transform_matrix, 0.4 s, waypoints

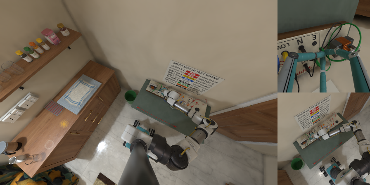R 630 27 863, 36 53 -76, 43 63 64, 0, tips 0 0 196, 8 3 198, -9 2 198. Base. Camera 34 21 1958, 37 20 -91, 46 -89 0
matrix: -0.828 0.428 0.362 0.630 0.561 0.634 0.532 0.027 -0.002 0.644 -0.765 0.863; gripper: 0.000; thumb: 0.000 0.000 0.196; index: 0.008 0.003 0.198; middle: -0.009 0.002 0.198
base: 0.000 0.000 0.000

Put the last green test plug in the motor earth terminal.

matrix: -0.826 0.429 0.366 0.630 0.564 0.632 0.531 0.026 -0.003 0.645 -0.764 0.856; gripper: 0.022; thumb: 0.000 0.013 0.190; index: -0.017 -0.010 0.185; middle: 0.016 -0.010 0.185
